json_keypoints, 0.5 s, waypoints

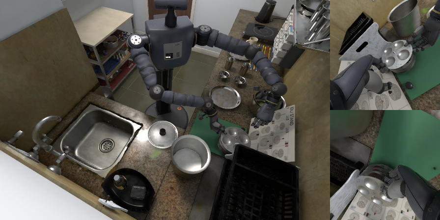R 647 191 117, 82 54 -16, -9 -15 -98, 0, tips 16 41 123, 22 52 125, 4 51 125, -12 55 119, -26 48 109. L 657 362 194, 0 0 -100, -70 71 0, 34, tips 14 -22 125, 23 -71 125, 6 -72 126, -10 -40 66, -22 -39 59. Base. Camera 1012 -303 1028, -56 16 -81, 26 96 1
{"right": {"points": [548.0, 125.6, 135.9, 647.7, 192.5, 126.8, 646.0, 189.4, 107.1], "thumb": [15.9, 40.6, 123.2], "index": [21.9, 52.4, 125.3], "middle": [3.9, 50.7, 124.7], "ring": [-11.8, 54.8, 119.1], "little": [-26.2, 48.1, 108.7]}, "left": {"points": [656.7, 361.4, 314.4, 637.6, 381.0, 194.5, 675.9, 342.3, 194.4], "thumb": [14.5, -21.8, 124.8], "index": [23.2, -70.9, 125.0], "middle": [6.0, -71.6, 125.8], "ring": [-9.6, -39.9, 65.8], "little": [-21.6, -39.5, 59.4]}, "base": [0.0, 0.0, 0.000]}

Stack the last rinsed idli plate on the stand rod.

{"right": {"points": [551.1, 128.3, 149.5, 649.0, 193.2, 122.6, 644.7, 188.4, 103.3], "thumb": [18.7, 77.6, 101.2], "index": [18.9, 30.6, 114.4], "middle": [4.9, 43.6, 121.6], "ring": [-11.8, 54.9, 119.1], "little": [-25.3, 46.3, 107.6]}, "left": {"points": [656.9, 361.3, 314.4, 637.6, 381.1, 194.4, 676.3, 342.0, 194.3], "thumb": [14.6, -21.1, 124.8], "index": [23.1, -71.0, 125.0], "ring": [-9.6, -39.9, 65.4], "little": [-21.3, -39.5, 58.6]}, "base": [-0.1, 0.0, 0.000]}
